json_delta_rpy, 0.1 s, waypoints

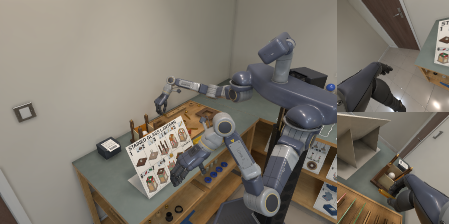R 457 -570 185, 2 1 -100, 89 46 2, 4, tips 15 36 124, 24 55 125, 6 55 125, -10 43 55, -22 42 51. L 535 209 362, 0 0 -100, -100 0 0, 96, tips 15 12 123, 21 -106 124, 4 -106 125, -13 -107 122, -28 -104 102. Base. Camera 733 759 963, -20 -84 -49, -96 26 -4

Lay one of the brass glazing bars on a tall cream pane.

{"right": {"position": {"x": 44.2, "y": 27.2, "z": 25.3}, "rotation": {"roll": 0.3, "pitch": -1.0, "yaw": -3.5}, "grip": 0.00, "thumb": {"thumb_x": 1.9, "thumb_y": 13.2, "thumb_z": -4.4}, "index": {"index_x": -1.5, "index_y": -5.7, "index_z": -2.3}, "middle": {"middle_x": -0.3, "middle_y": -5.6, "middle_z": -2.8}, "ring": {"ring_x": -0.3, "ring_y": -0.5, "ring_z": 0.1}, "little": {"little_x": 0.4, "little_y": 0.0, "little_z": 0.0}}, "left": {"position": {"x": -0.5, "y": 0.4, "z": 0.2}, "rotation": {"roll": -0.1, "pitch": -0.1, "yaw": 0.0}}, "base": {"forward": 0.0, "left": -0.1, "turn_left": 0.0}}
